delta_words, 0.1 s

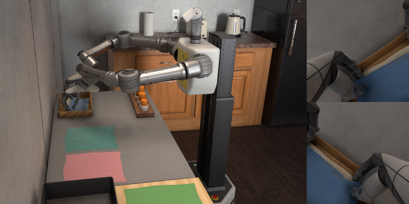R -495 808 2077, -10 99 -2, -97 -10 -21, 18, tips 16 34 134, 26 68 136, 8 68 136, -11 71 132. L -462 810 1887, -10 99 -2, 97 10 21, 19, tips 16 -35 134, 26 -69 135, 6 -71 135, -11 -69 132. Base. Camera 853, 1 38 93, 100 -3 0

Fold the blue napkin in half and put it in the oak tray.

R left 4 near 1 open 15t499492500i499506500m498506500r500503500 L left 3 up 1 open 12t499508500i499495500m500496500r500494499 B500500500
